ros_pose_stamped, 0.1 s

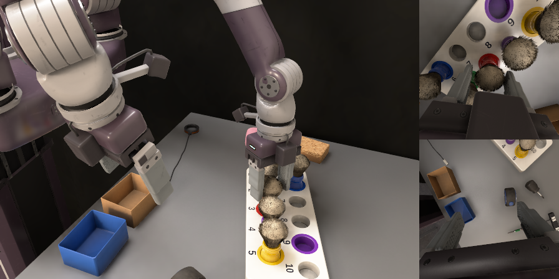R 349 -238 242, 12 29 -95, 91 -41 -1, 94. L 519 -21 83, 3 -5 -100, -71 -70 1, 57. Camera 550 -590 545, -22 82 -53, 97 26 0
right_pose: {position: {x: 0.3486, y: -0.2381, z: 0.2416}, orientation: {x: -0.829, y: -0.536, z: -0.131, w: 0.093}}
right_gripper: {position: 0.0940}
left_pose: {position: {x: 0.5194, y: -0.0207, z: 0.0832}, orientation: {x: 0.923, y: -0.384, z: 0.023, w: 0.017}}
left_gripper: {position: 0.0574}

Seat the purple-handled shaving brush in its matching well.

right_pose: {position: {x: 0.3476, y: -0.2380, z: 0.2418}, orientation: {x: -0.829, y: -0.536, z: -0.132, w: 0.092}}
left_pose: {position: {x: 0.5181, y: -0.0211, z: 0.1013}, orientation: {x: 0.923, y: -0.383, z: 0.023, w: 0.017}}
